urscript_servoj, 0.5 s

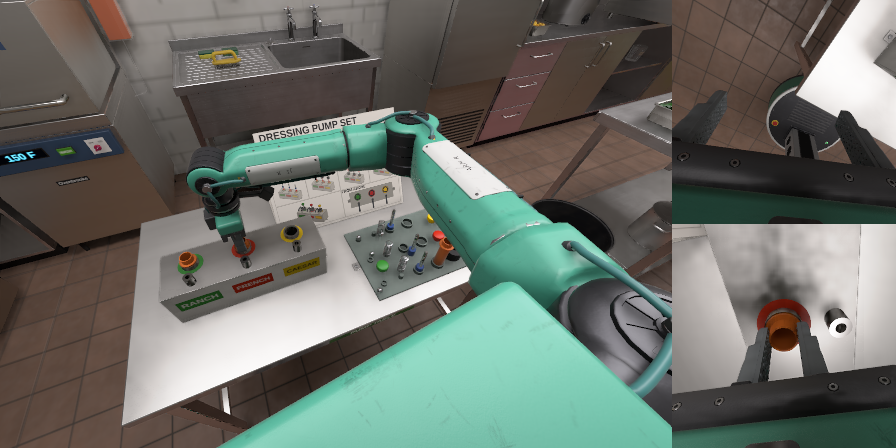R joints 83 19 -92 92 -97 86 -12, 583 -10 138, 1 0 -100, -100 8 -1, 27. L joints 93 78 -82 123 96 -99 60, 449 393 276, 0 0 -100, 26 -97 0, 110. Torso joints 669. Base. Head -27 48. Camera 125 -34 650, 59 -30 -75, -46 -89 0
servoj([1.4568, 0.3289, -1.6089, 1.6026, -1.6909, 1.4929, -0.2067]) # right
rq_move(193) # right
servoj([1.6163, 1.3580, -1.4321, 2.1391, 1.6784, -1.7202, 1.0514]) # left
rq_move(0) # left
set_torso([0.669])
set_base([0.000, 0.000, 0.0000])
set_head([-0.4742, 0.8430])

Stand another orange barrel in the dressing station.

servoj([1.4758, 0.3400, -1.5967, 1.6219, -1.6729, 1.5124, -0.2013]) # right
rq_move(170) # right
servoj([1.6167, 1.3582, -1.4318, 2.1399, 1.6787, -1.7205, 1.0520]) # left
set_base([0.000, 0.000, 0.0002])
set_head([-0.4723, 0.8430])
